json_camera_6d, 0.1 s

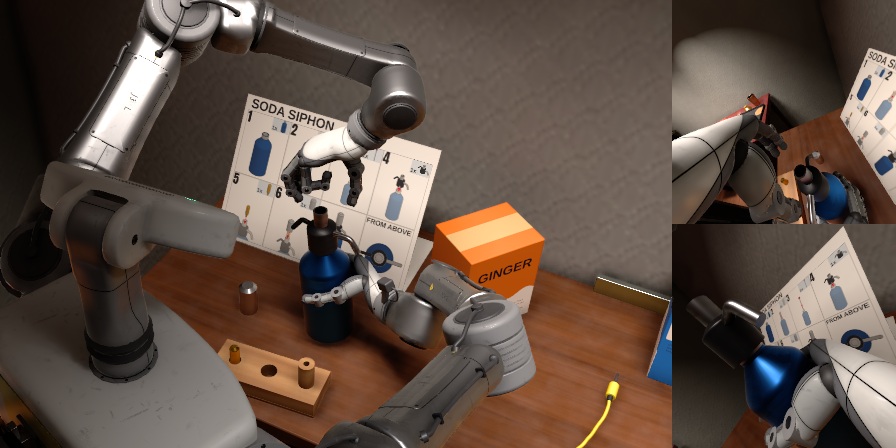R -41 98 1580, -96 8 27, 16 -63 76, 72, tips 11 4 133, 25 95 135, 8 89 137, -10 96 132. L -16 -49 1440, -2 76 65, 99 12 -11, 72, tips 12 -8 133, 25 -98 135, 6 -94 135, -11 -45 68. Base. Camera 1212, 3 -77 -64
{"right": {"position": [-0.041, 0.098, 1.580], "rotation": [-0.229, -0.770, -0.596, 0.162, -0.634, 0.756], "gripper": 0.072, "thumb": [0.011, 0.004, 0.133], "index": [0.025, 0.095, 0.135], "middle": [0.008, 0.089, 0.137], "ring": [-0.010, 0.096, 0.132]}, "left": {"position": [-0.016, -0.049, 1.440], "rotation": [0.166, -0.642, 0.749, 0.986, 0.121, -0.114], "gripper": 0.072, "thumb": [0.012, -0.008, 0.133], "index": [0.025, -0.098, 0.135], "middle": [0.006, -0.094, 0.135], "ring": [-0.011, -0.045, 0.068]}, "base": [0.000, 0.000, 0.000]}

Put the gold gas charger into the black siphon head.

{"right": {"position": [-0.040, 0.097, 1.578], "rotation": [-0.233, -0.769, -0.595, 0.161, -0.634, 0.756], "gripper": 0.057, "thumb": [0.001, 0.031, 0.131], "index": [0.024, 0.074, 0.136], "middle": [0.007, 0.068, 0.131], "ring": [-0.011, 0.091, 0.132]}, "left": {"position": [-0.017, -0.032, 1.416], "rotation": [0.154, -0.687, 0.710, 0.988, 0.120, -0.098], "gripper": 0.073, "thumb": [0.011, -0.007, 0.133], "index": [0.026, -0.096, 0.135], "middle": [0.006, -0.095, 0.135], "ring": [-0.011, -0.044, 0.071]}, "base": [0.000, 0.000, 0.000]}
